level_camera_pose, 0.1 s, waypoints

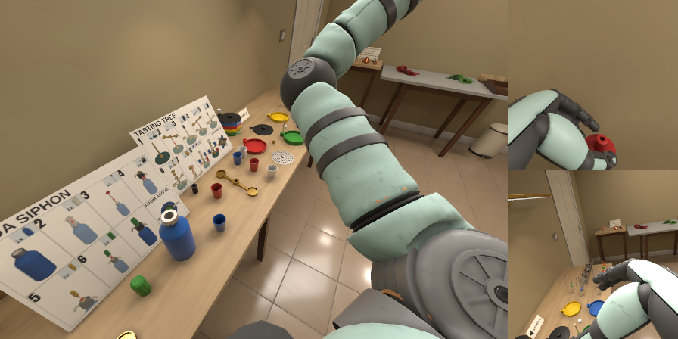R 243 26 620, -62 56 56, 66 -1 75, 81, tips 13 -10 103, 18 89 104, 3 90 105. L -715 449 150, 15 55 82, 98 0 -18, 18, tips 13 -18 104, 13 -61 105, 5 -36 63. Base. Head -32 39. Camera 644, 2 67 75, 100 -3 0
R561507405438556556566499575081t500500500i500500500m500500500 L321612287515555582598500482018t500500500i500500500m500500500 B500500500 E500500

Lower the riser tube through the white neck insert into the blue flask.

R561507405438555556566499575081 L321612287515555582598500482012t500496500i500504500
